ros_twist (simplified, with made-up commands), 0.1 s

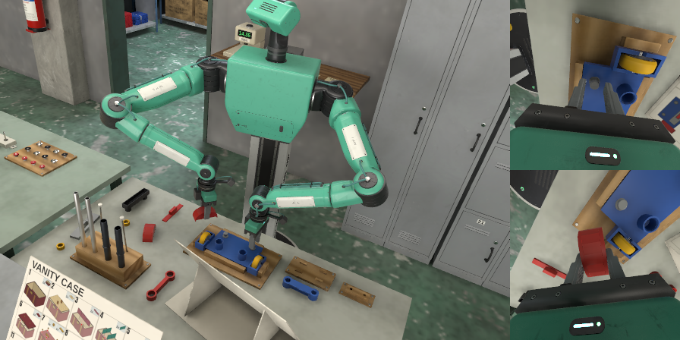R 379 -137 118, 0 -1 -100, 79 61 -1, 37. L 416 76 69, 1 -1 -100, 98 -22 1, 32. Base. Camera 1537 269 1141, -82 -16 -55, -26 96 10

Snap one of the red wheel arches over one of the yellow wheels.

right_twist: {linear: {x: 0.088, y: 0.204, z: 0.007}, angular: {x: 0.02, y: 0.02, z: 0.58}}
right_gripper: {position: 0.027}
left_twist: {linear: {x: 0.029, y: 0.141, z: 0.137}, angular: {x: 0.00, y: 0.00, z: 0.00}}
left_gripper: {position: 0.049}
cmd_vel: {linear: {x: 0.000, y: 0.000}, angular: {z: 0.00}}
